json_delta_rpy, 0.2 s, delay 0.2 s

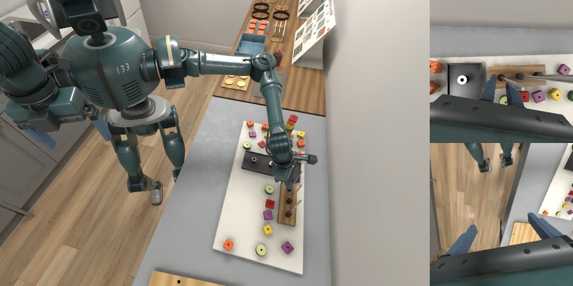R 416 -3 1292, 0 0 -100, 0 100 0, 110. L 472 573 947, 27 33 -90, 77 -64 0, 22. Base. Camera 742 250 1659, -57 9 -81, 18 98 -1

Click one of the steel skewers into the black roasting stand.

{"left": {"position": {"x": 0.6, "y": 1.3, "z": -1.7}}}
